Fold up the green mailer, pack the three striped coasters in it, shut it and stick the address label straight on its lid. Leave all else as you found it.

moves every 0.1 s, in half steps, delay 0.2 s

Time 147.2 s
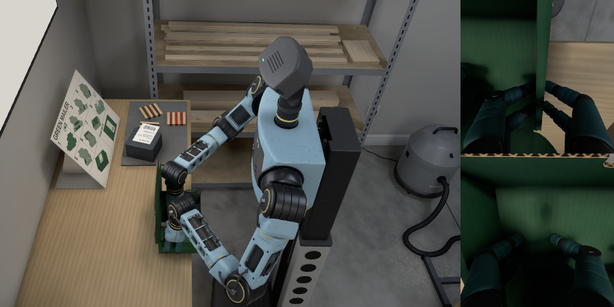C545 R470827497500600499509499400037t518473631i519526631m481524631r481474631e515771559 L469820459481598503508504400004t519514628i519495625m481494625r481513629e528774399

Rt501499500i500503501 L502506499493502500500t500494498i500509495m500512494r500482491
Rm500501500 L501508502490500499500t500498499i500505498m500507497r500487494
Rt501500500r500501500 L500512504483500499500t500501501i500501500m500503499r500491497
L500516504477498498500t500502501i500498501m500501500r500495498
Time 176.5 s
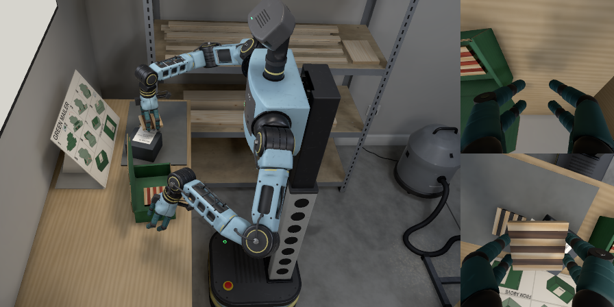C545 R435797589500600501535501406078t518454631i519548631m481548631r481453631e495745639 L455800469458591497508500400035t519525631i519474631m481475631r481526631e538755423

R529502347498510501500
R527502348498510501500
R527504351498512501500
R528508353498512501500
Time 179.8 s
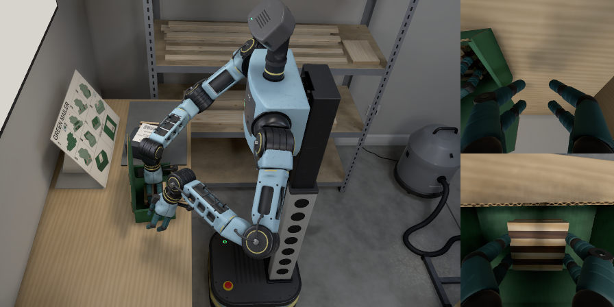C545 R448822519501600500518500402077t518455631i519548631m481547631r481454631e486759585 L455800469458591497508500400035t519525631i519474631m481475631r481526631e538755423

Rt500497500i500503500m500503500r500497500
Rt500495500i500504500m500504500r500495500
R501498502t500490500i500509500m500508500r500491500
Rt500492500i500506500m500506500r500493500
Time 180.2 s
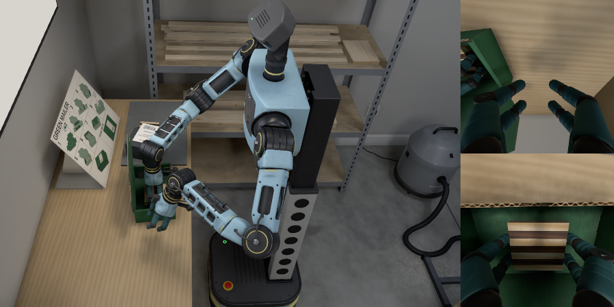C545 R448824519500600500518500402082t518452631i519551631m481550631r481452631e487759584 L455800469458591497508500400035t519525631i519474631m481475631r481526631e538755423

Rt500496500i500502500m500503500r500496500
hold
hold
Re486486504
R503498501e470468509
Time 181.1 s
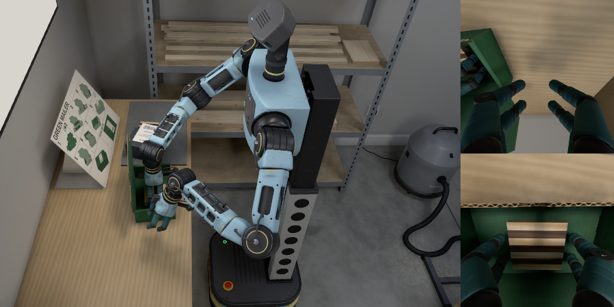C545 R448824519500600500518500402096t518444631i519556631m481556631r481444632e483756586 L455800469458591497508500400035t519525631i519474631m481475631r481526631e538755423

Re465440496
hold
hold
hold
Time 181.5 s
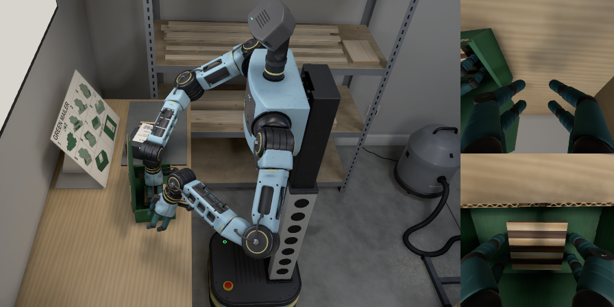C545 R448824519500600500518500402096t518444631i519556631m481556631r481444632e476746586 L455800469458591497508500400035t519525631i519474631m481475631r481526631e538755423

hold
hold
R501470502
R500442504500502500500t500497501i500504500m500504500r500496500
R497414521500516500500
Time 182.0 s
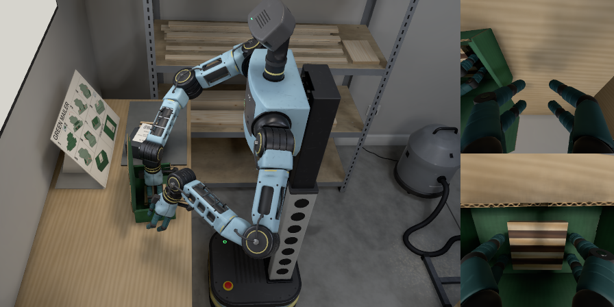C545 R448824519500600500518500402096t518444631i519556631m481556631r481444632e475743586 L455800469458591497508500400035t519525631i519474631m481475631r481526631e538755423

R493408542500532500500t500497500
R492412562500544500500e484462572
R493424575500550500500e489464580
R498436587500552500500
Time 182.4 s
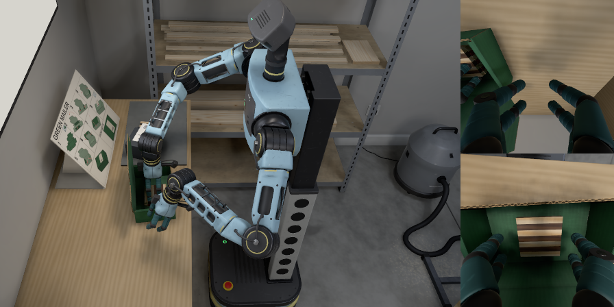C545 R447814521500600500512500401102t518441632i519559631m481560631r481440631e473739591 L455800469458591497508500400035t519525631i519474631m481475631r481526631e538755423

R503444595500552500500
R507450604502552499500
R510454610502552499500
R511460616502552499500
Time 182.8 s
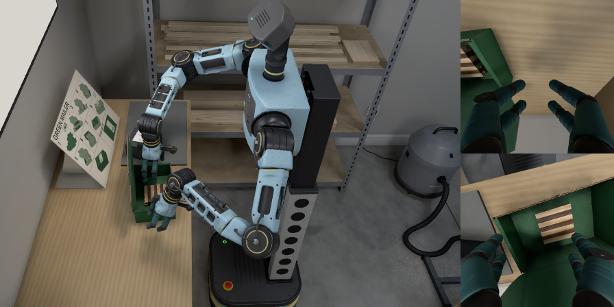C545 R446803533499600500485499401104t518440631i519560631m481560631r481440631e472734605 L455800469458591497507500400035t519525631i519474631m481475631r481526631e538755423

R511466618502554499500
R509472620502554499500
R505480617501554497500e546480592
R499488614500552500500e548480583
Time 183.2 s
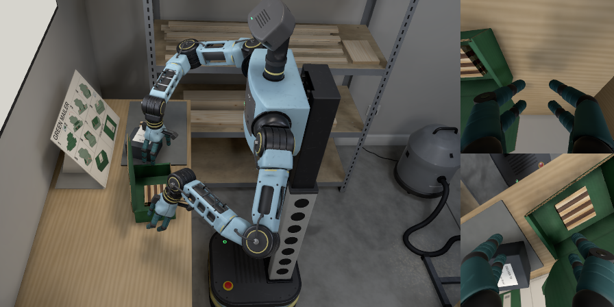C545 R447796550499600500458500409104t518440631i519560631m481560631r481440631e476732621 L455800469458591497507500400035t519525631i519474631m481475631r481526631e538755423

R492494611500552500500e549482573
R479500610500552500500e547486563
R465506609502552499500e542490552
R452512608502552499500e533492538
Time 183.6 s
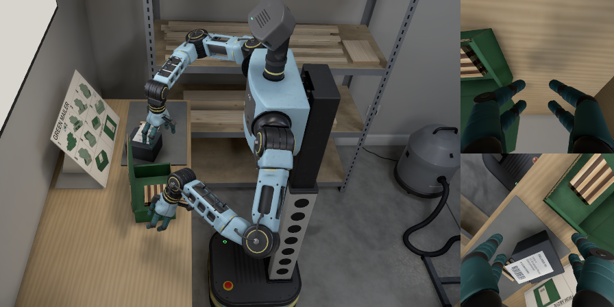C545 R447794568499600500434499425104t518440631i519560631m481560631r481440631e483729635 L455800469458591497507500400035t519525631i519474631m481475631r481526631e538755423

R444516606502552499500e528496530
R443520604500552500500e520496521
R443524602500552500500
R449526596501552502500
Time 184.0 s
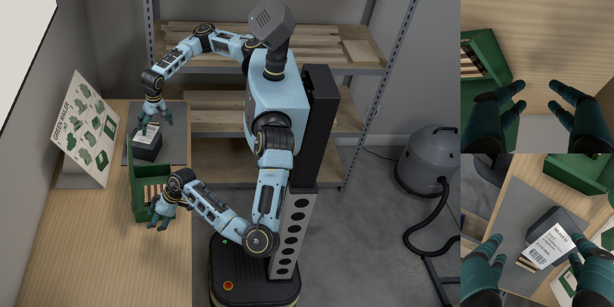C545 R441795585500600500416500446104t518440631i519560631m481560631r481440631e489727642 L455800469458591497508500400035t519525631i519474631m481475631r481526631e538755423

R456530591501552502500
R467542582501552502500
R478554573501548502500
R487560558501542502500
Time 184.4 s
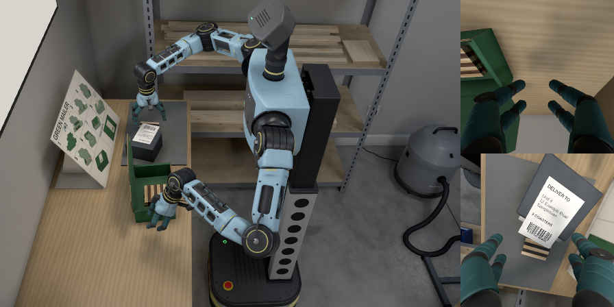C545 R432799600501600500404501472104t518440631i519560631m481560631r481440631e492727645 L455800469458591497508500400035t519525631i519474631m481475631r481526631e538755423

R493558545501534502500
R498540527501522502500
hold
hold
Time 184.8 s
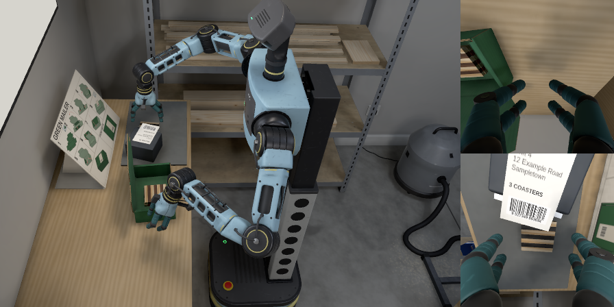C545 R429808610500600500400500496104t518440631i519560631m481560631r481440631e493730645 L455800469458591497508500400035t519525631i519474631m481475631r481526631e538755423

hold
hold
hold
hold
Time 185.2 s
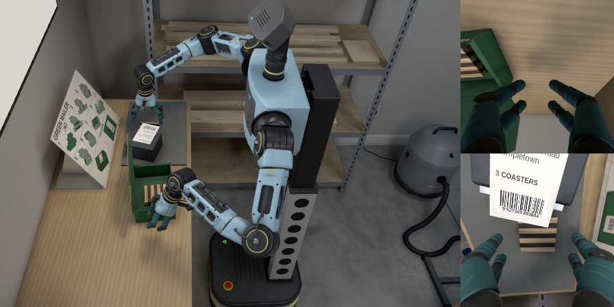C545 R428811612500600500400500501104t518440631i519560631m481560631r481440631e493731645 L455800469458591497508500400035t519525631i519474631m481475631r481526631e538755423

hold
R501498497
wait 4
R501514502
R501530502
R499550503500502500500
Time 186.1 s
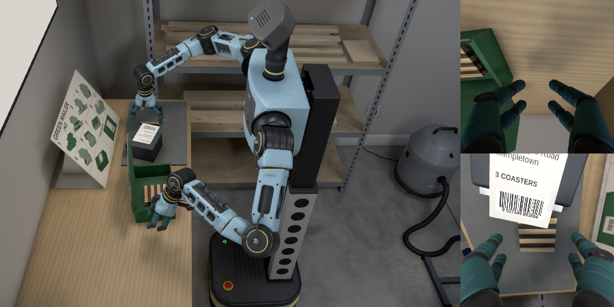C545 R428811612500600500400500501104t518440631i519560631m481560631r481440631e493731645 L455800469458591497508500400035t519525631i519474631m481475631r481526631e538755423

R499564506
R498568504
R500566504
R501546502
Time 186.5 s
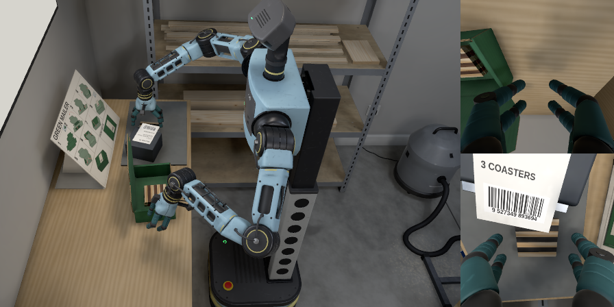C545 R428817612500600500400500501104t518440631i519560631m481560631r481440631e492734643 L455800469458591497508500400035t519525631i519474631m481475631r481526631e538755423

R503526501
hold
Rt500506500i500494500m500494500r500505500
Rt500512500i500488500m500488500r500511500
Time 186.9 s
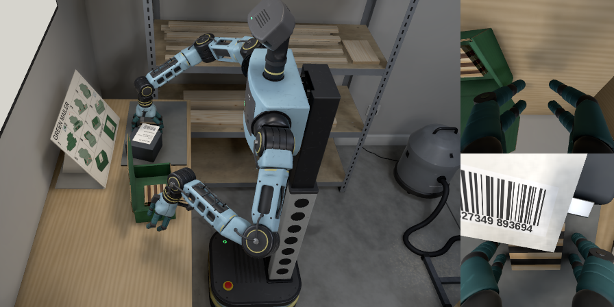C545 R428826613500600500400500502104t518440631i519560631m481560631r481440631e491737640 L455800469458591497508500400035t519525631i519474631m481475631r481526631e538755423

Rt500512500i500488500m500488500r500511500
Rt500510500i500489500m500489500r500511500
Rt500505500i500495500m500495500r500504500
Rt500499500i500501500m500501500r500504500
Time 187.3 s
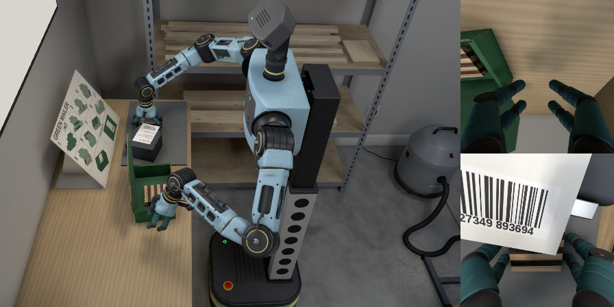C545 R428826612500600500400500502085t518450631i519551631m481551631r481448631e491737640 L455800469458591497508500400035t519525631i519474631m481475631r481526631e538755423

Rt500505500i500493500m500494500r500506500
Rt500512500i500482500m500483500r500516500
Rt500519499i500472498m500472498r500526499
Rt500519500i500471498m500471498r500527499
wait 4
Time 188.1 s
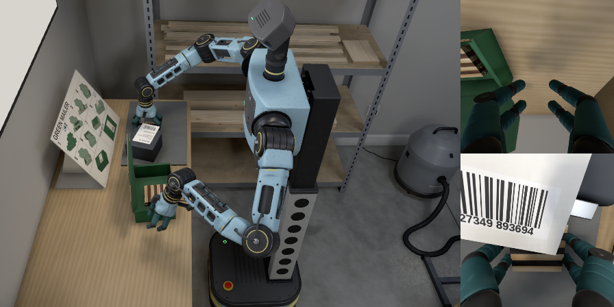C545 R428826612500600500400500502078t518453631i519548631m481547631r481453631e491737640 L455800469458591497508500400035t519525631i519474631m481475631r481526631e538755423

R503490501
R501478502500498500500e500484507
R501458509498492501500
R500440519500486500500
R501418528500476500500
R501402532500470500500
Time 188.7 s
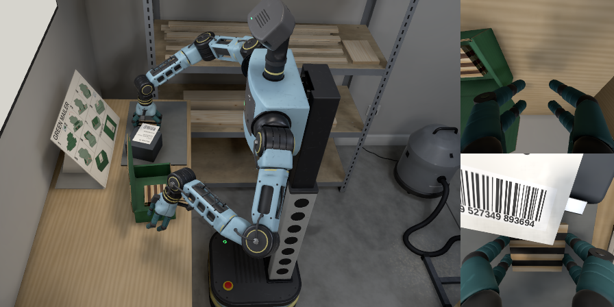C545 R428822613500600500400500500078t518453631i519548631m481547631r481453631e491736641 L455800469458591497508500400035t519525631i519474631m481475631r481526631e538755423

R503394531500464500500
R504398526500460500500
R506414513500458500500
R509434499499458498500
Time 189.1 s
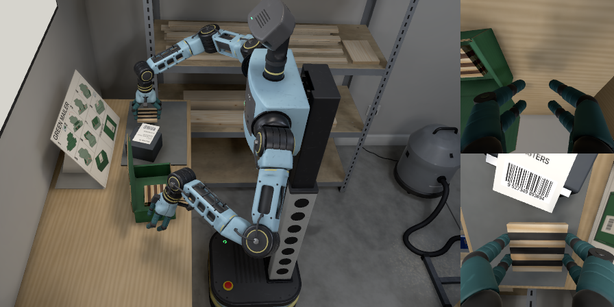C545 R428808618500600500401500484078t518453631i519548631m481547631r481453631e494730646 L455800469458591497508500400035t519525631i519474631m481475631r481526631e538755423

R512448478502458499500
R515458460502458499500
R519462436500456500500
R523466420500456500500e481490488
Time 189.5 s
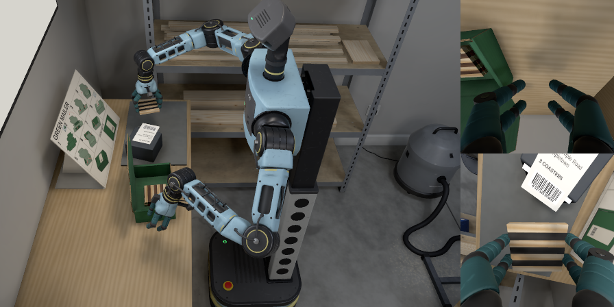C545 R429797617500600500408500462078t518453631i519548631m481547631r481453631e497726649 L455800469458591497508500400035t519525631i519474631m481475631r481526631e538755423

R527468400500456500500
R529470388500458500500
R530472375499458498500
R531474365499458498500
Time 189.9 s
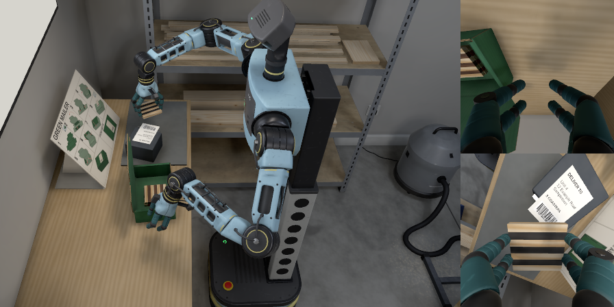C545 R432792605500600500419500441078t518453631i519548631m481547631r481453631e495724648 L455800469458591497508500400035t519525631i519474631m481475631r481526631e538756423

R533476357499456498500
R534478351500456500500
R533480349500456500500e438506423
R533482349500456500500e438506413
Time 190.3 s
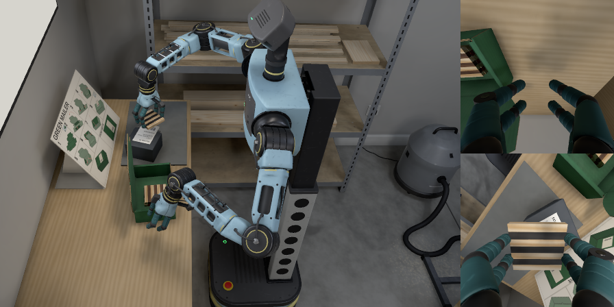C545 R436788584500600500435500424078t518453631i519548631m481547631r481453631e488725642 L455800469458591497508500400035t519525631i519474631m481475631r481526631e538756423

R532484352498458501500e440504405
R530486356498458501500e447502404
R528488364498458501500
R524492374497456499500
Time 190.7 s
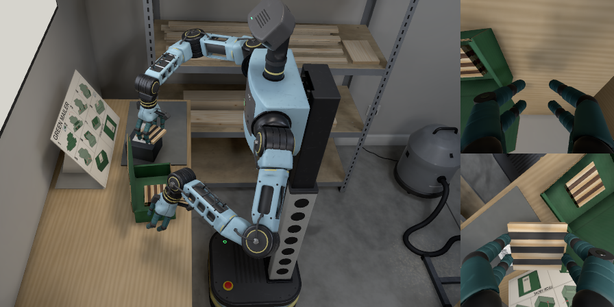C545 R441786560500600501455501411078t518453631i519548631m481547631r481453631e479726629 L455800469458591497508500400035t519525631i519474631m481475631r481526631e538755423

R522494389497458499500
R518500404498460501500
R514514418498462501500
R513532426500464500500
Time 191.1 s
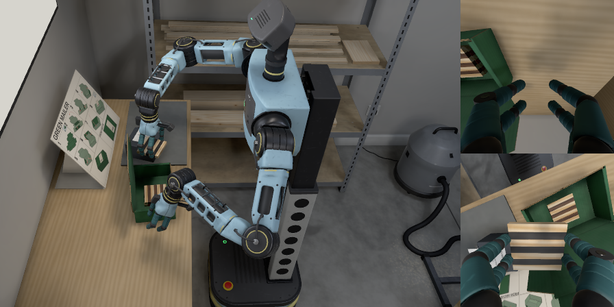C545 R444785541500600500476500403078t518453631i519548631m481547631r481453631e472727614 L455800469458591497508500400035t519525631i519474631m481475631r481526631e538755423

R511556431500462500500
R511574434500462500500
R509584440498464501500
R509582447498468501500
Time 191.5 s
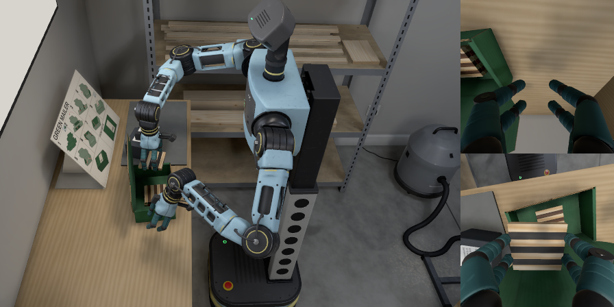C545 R446790529501600501496501400078t518453631i519548631m481547631r481453631e470729602 L455800469458591497508500400035t519525631i519474631m481475631r481526631e538755423

R508570460498474501500
R505554471498480501500
R504534483
hold
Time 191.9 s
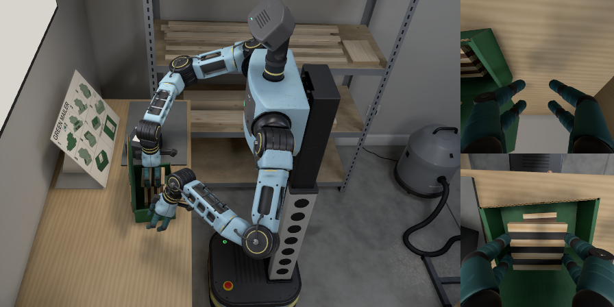C545 R447803520501600501514500401078t518453631i519548631m481547631r481453631e471734592 L455800469458591497508500400035t519525631i519474631m481475631r481526631e538755423

hold
hold
hold
hold
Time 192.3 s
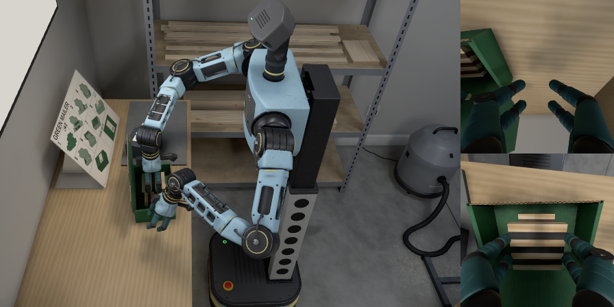C545 R447806518500600500517500401078t518453631i519548631m481547631r481453631e472736590 L455800469458591497508500400035t519525631i519474631m481475631r481526631e538755423

hold
R502500503
R502500506
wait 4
R503514501t500527497i500458493m500459493r500540494
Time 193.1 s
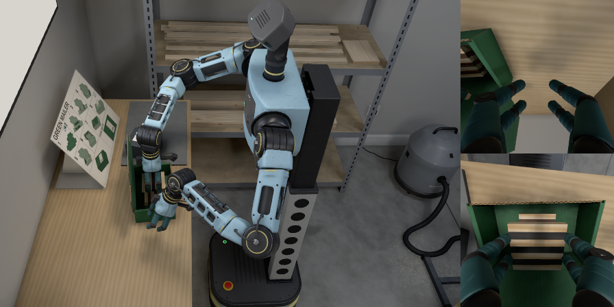C545 R447806519500600500517500401078t518453631i519548631m481547631r481453631e472736590 L455800469458591497508500400035t519525631i519474631m481475631r481526631e538755423

R503532501498498501500t500534494i500449487m500450487r500549488e504508491
R504556502i500449487m500449487r500549488
R504568502499498503500m500450487r500548488
R504562502t500531495i500452489m500453489r500545490
R503548501t500529496i500454490m500455490r500543491
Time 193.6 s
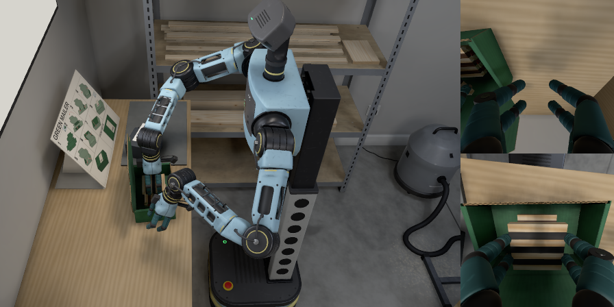C545 R447810519500600500518500402077t518454631i519547631m481547631r481453631e472737589 L455800469458591497508500400035t519525631i519474631m481475631r481526631e538755423

R503534501t500528496i500456491m500457491r500541492
R502526503500500500500t500521498i500467496m500467496r500531496
R502516503t500507500i500489500m500489500r500511500
Rt500499500i500501500m500501500r500499500
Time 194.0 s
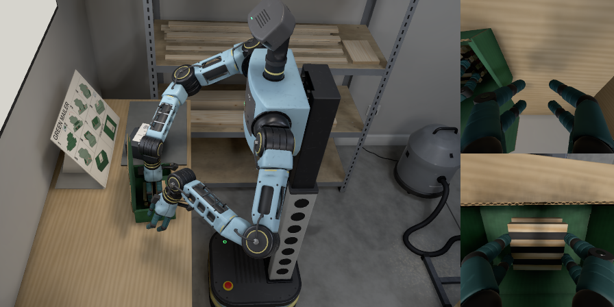C545 R448819519500600500518500402077t518454631i519547631m481547631r481453631e474741587 L455800469458591497508500400035t519525631i519474631m481475631r481526631e538755423

Rt500497500i500503500m500503500r500497500
Rt500496500i500505500m500505500r500495500
Rt500491500i500509500m500509500r500491500
Rt500493500i500506500m500506500r500494500
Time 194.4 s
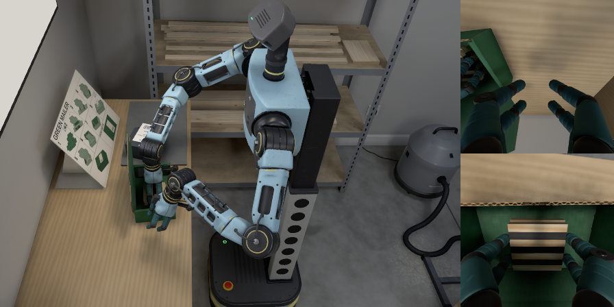C545 R448821519500600500518500402082t518452630i519550631m481549631r481451631e475742587 L455800469458591497508500400035t519525631i519474631m481475631r481526631e538755423

Ri500503500m500503500r500497500
hold
Rt500500501i500499500
hold
Rt500501500
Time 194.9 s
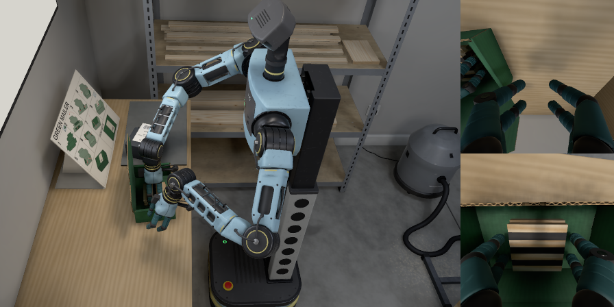C545 R448821519500600500518500402096t518443631i519556631m481556631r481444631e475742587 L455800469458591497508500400035t519525631i519474631m481475631r481526631e538755423

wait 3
R501470502 L494492502502514503500
R502442503500498500500t500507500i500494500m500494500r500505500 L487488501505530508500
R501416516498484501500t500513500i500488500m500488500r500511500 L481484500507542512500
R499408529497468502500t500513500i500488500m500488500r500511500 L481482500510546512500
R498406542497456502500t500513500i500488500m500488500r500511500e479450560 L481478500510548512500
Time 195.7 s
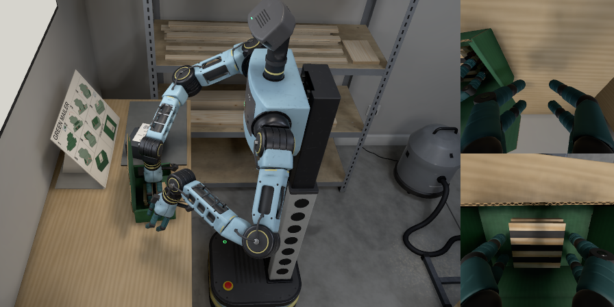C545 R448818519500600500518500402092t518446631i519554631m481555631r481445631e474741588 L454800469457590500502501400035t519525631i519474631m481475631r481526631e539754422

R495408548497450502500t500512500i500488500m500488500r500511500 L482476502510548512500
R494410554497448502500t500512500i500488500m500488500r500511500 L482474502510548512500
R494414554497448502500t500511500i500488500m500488500r500511500 L481472500509548514500
R492418555497448502500t500505500i500490500m500489500r500512500 L483470499509548514500
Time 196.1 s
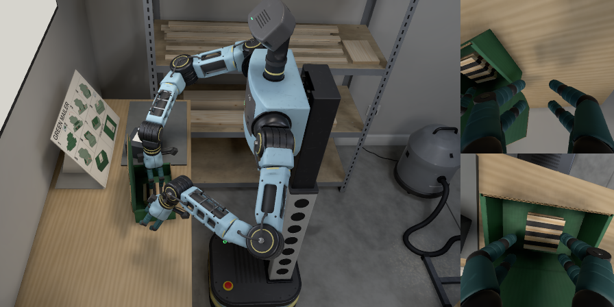C545 R447804524498600498537498407060t518463631i519540631m481540631r481458631e471734597 L451797469454587516476506403035t519525631i519474631m481475631r481526631e540747418

R490422559498448504500t500504500i500495500m500495500r500505500 L486468500509548514500
R481426564497448502500i500496500m500496500r500506500 L486468500510548512500
R471426570497448502500t500504500i500495499m500495499r500505499 L486466500510548512500
R459426578497446502500t500509498i500485496m500485496r500515496 L484468501510548512500
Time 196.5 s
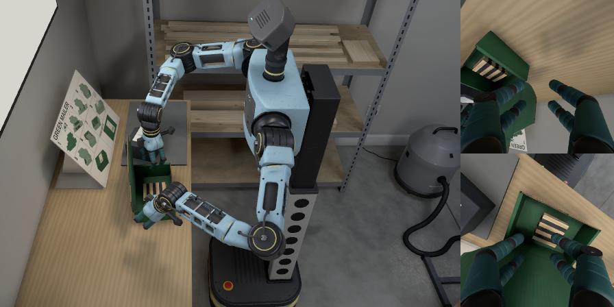C545 R446791532498600495561497421039t518473631i519528631m481528631r481471632e470727607 L448793469454583533452508413035t519525631i519474631m481475631r481526631e540742414

R448424582497446502500t500499500i500499500m500499500r500501500 L484470501509548514500
R440426585498448504500i500503501 L484474501509548514500
R437430584498448504500e513462544 L482476502510550512500
R436436578498448504500 L482482502510550512500
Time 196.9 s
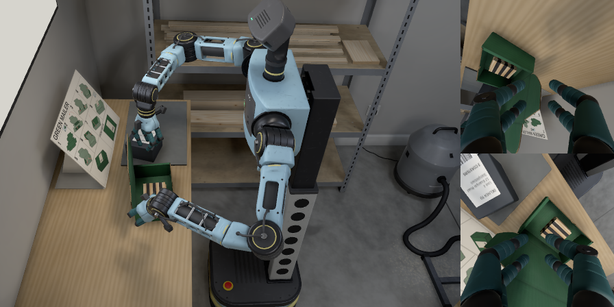C545 R440779543498600492581497441024t518479630i519519629m481519630r481480630e472722617 L446788469460578548431508428035t519525631i519474631m481475631r481526631e539740414

R440444571497448502500r500499500 L479486501511550514500
R446454557497448502500m500501500 L477492500510548515500
R456468542496448505500 L475498502509548514500
R469486522496450505500 L473504503509548514500
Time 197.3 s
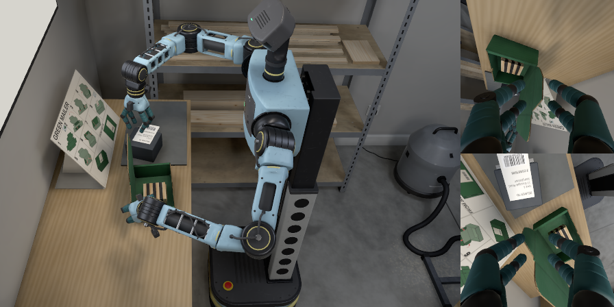C545 R430769555499599490594498466035t518474631i519525631m481525631r481474631e474717623 L443785470469572562414506450035t519525631i519474631m481475631r481526631e534745417

R479504501496452505500 L473508503510546512500
R490526476498456504500 L481506503506534510500
R496542455497458502500
R500550448497464502500 L497500502
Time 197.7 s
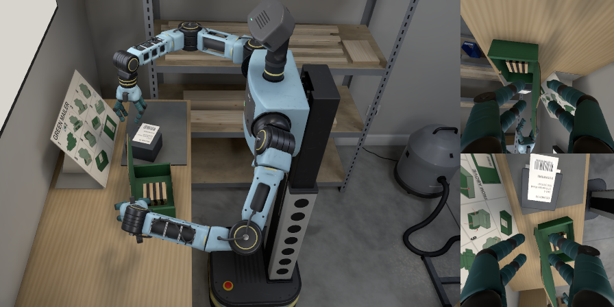C545 R423765560500599487600499493035t518474631i519525631m481526631r481474631e474716624 L439785470482567572404502474035t519525631i519474631m481475631r481526631e525750422

R504546450497470502500
R504532465 L503498501500500500500
R504518481499490503500
hold
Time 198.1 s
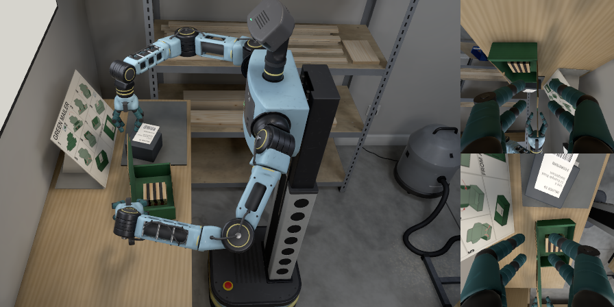C545 R422772552502599486599500514035t518474631i519525631m481526631r481474631e472719618 L437785470486565574402499482035t519525631i519474631m481475631r481526631e522751424

hold
hold
hold
hold
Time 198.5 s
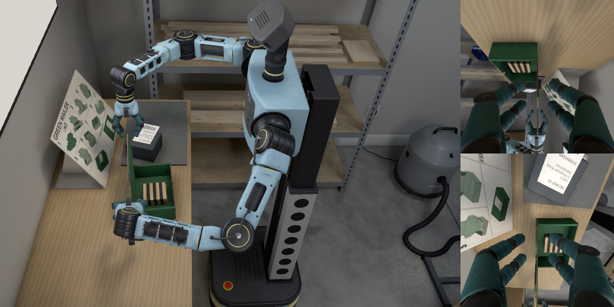C545 R423775550502599486598501518035t518474631i519525631m481526631r481474631e471720616 L437785470486565574402500482035t519525631i519474631m481475631r481526631e521751424

hold
L502498503
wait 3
R503510501t500505500i500495500m500495500r500505500 L501510516t500495500i500504500m500505500r500496500
R502522499 L498522530
R502536499 L497534544i500504500r500496500
R502542496499500498500t500504499i500494498m500494498r500506498e497510488 L494540551t500498499m500503499
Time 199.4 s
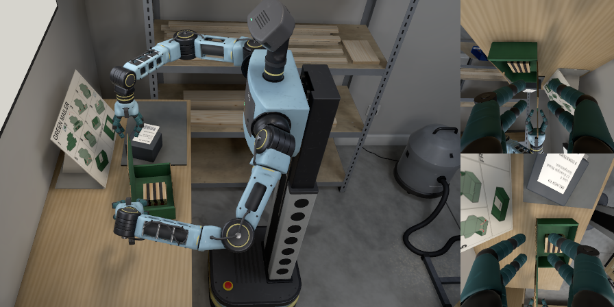C545 R423775550502599486598501518030t518477631i519523631m481523631r481476631e471720616 L437786471486565574402500482031t519523631i519476631m481477631r481524631e521751424

R502546496t501500500i500499500m500499500r500501500e500516488 L494542554t500493498i500510498m500510497r500490498
R504544495t500500501e500516488 L495542553t499500500i500501500m500501500r500499500
R503534498t500500501i500502501e498512489 L498530539t500502501m500498501r500501501
Re497506492 Li500497501
